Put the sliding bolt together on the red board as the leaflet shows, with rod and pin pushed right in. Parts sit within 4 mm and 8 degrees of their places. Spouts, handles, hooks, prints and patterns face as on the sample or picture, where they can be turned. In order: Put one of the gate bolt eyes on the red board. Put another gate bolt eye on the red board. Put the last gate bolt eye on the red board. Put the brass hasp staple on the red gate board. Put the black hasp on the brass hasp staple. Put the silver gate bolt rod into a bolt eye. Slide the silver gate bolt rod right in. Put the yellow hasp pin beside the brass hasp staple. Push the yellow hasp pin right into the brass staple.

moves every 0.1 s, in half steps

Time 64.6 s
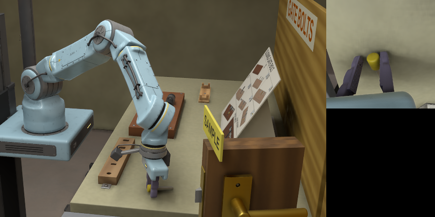C520 R493654513494600499473499596032e465570582

R502500501500500500468
hold
hold
hold
hold
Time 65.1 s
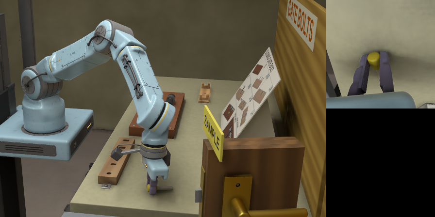C520 R493654513494600499473499596019e465570582

hold
R500496500
R500486500
R500472504500498500500
R498456522500494500500e498466527
R496450545501488498500
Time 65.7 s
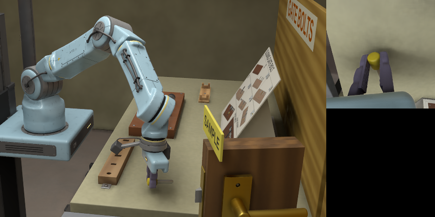C520 R493649515494600499471499596019e464566584

R494456574501480498500
R492468594501474498500
R493474604501472498500
R492474605501472498500
R493476606501472498500
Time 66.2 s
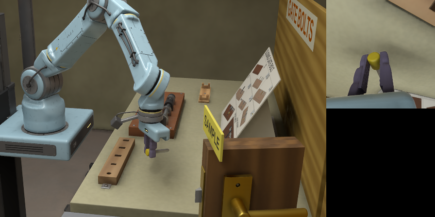C520 R491639539496600498450500587019e457546602

R492478608504472498500e468446567
R493482606504472498500e466454563
R493488606503472499500
R492494608503472499500
R492496608502472497500
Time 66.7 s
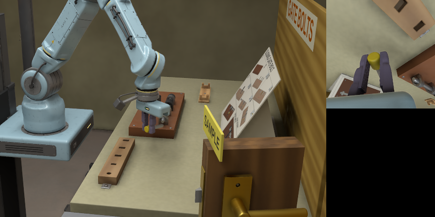C520 R489635569499600500429499570019e447534618

R491496607502472497500
R492496608503472499500
R492498608503472499500
R491498610503472499500
R491498610503472499500
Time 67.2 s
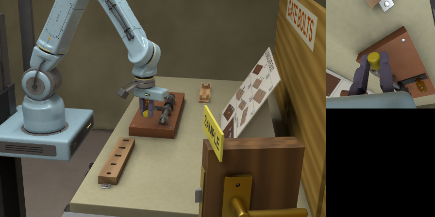C520 R486634596500600501414500551019e436526630

R492500608504472500500
R492508596506472499500
R492520585504472498500e498498527
R494534571503472499500
R495542553503476499500
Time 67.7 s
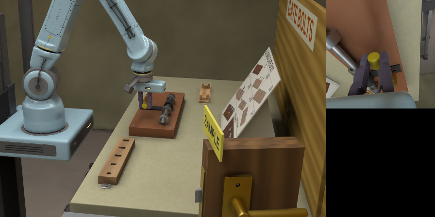C520 R484637622501600504403499525019e434525637

R498538534503482499500
R497524520503488499500
R499512509
hold
hold
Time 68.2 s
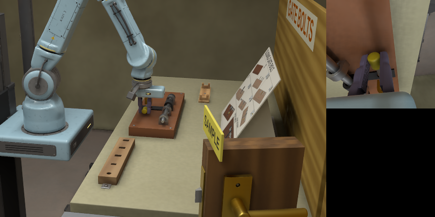C520 R484644629500600506401499513019e438526637

hold
R502498504497500501500
R502498508494500501500
R503500514
R504500517497500501500
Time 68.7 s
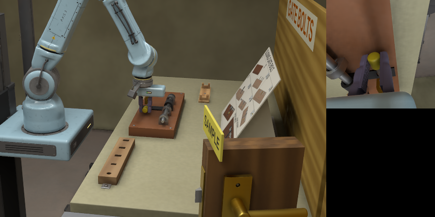C520 R484644631500600504401499513019e438526639

R504500524
R504500531
R504500543
R505500545
R505500541
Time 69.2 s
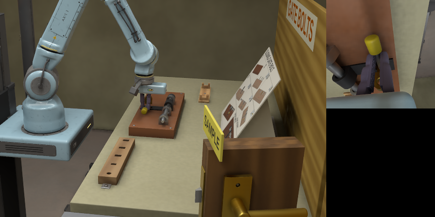C520 R485644639499600502401499514010e438527643

R503500533
R503500525
R502500520
hold
R501500510
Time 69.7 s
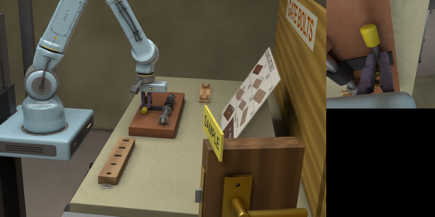C520 R486644642499600502401499514009e438527645

hold
hold
R500500500500500500500
hold
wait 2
R499500502500500500521
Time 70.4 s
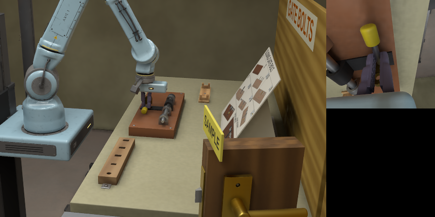C520 R486644642499600502401499514009e438527645

hold
R500500500
hold
hold
R496498500
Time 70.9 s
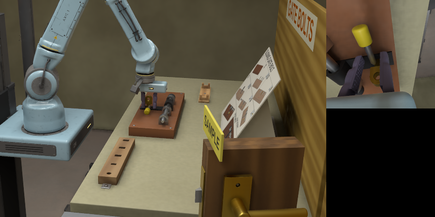C520 R485644642499600502401499514030e438527645

R493492500
R496482500
R500468500
R500448500
R494432501500500500540
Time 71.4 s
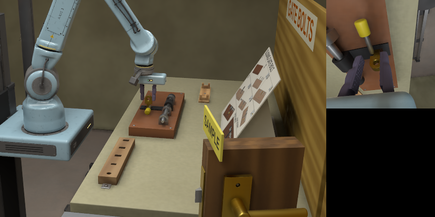C520 R485637642499600502401499514030e431524644

R490424501500500500540
R483422501500500500540
R479426504
R479436504
R485452502
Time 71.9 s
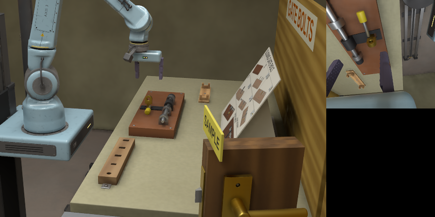C520 R480617643500600502401500514072e413519641

R490470501
hold
hold
hold
R500500500
R501506498500500500460
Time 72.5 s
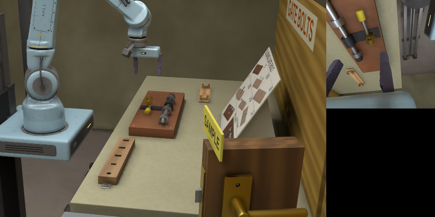C520 R479613643500600502401499514072e410518640

R504520493
R507540485502500501500
R512566477503502499500
R516584470504502498500
R519588465
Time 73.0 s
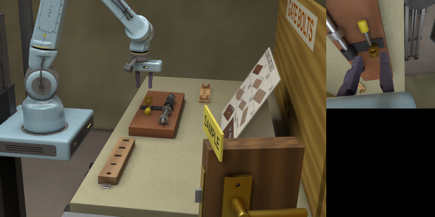C520 R481627638500600504401499514032e421521641

R519574465503500499500
R516552470504500500500
R511530479
R506512490
hold
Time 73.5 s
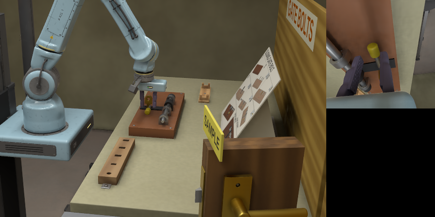C520 R485639632500600507401499514032e434525639

hold
R499512502
R501526503
R503532502
R503528499
